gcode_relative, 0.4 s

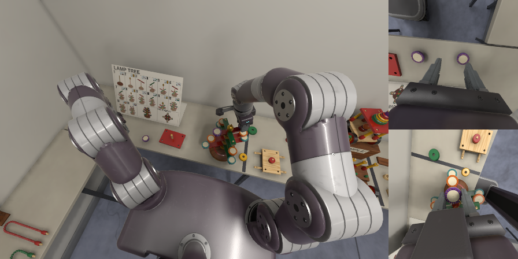R 427 -93 253, 11 -22 -97, -90 -44 0, 39. L 335 519 90, 0 -1 -100, 8 100 -1, 56. Base. Camera 6 19 863, 49 13 -86, 25 -97 0

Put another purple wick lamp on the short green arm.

T1 G91 G1 X0.0 Y0.0 Z0.0 A0.0 B0.0 C0.0 S29.1
T2 G91 G1 X4.2 Y23.9 Z-28.3 A-0.1 B-0.1 C3.6 S55.9
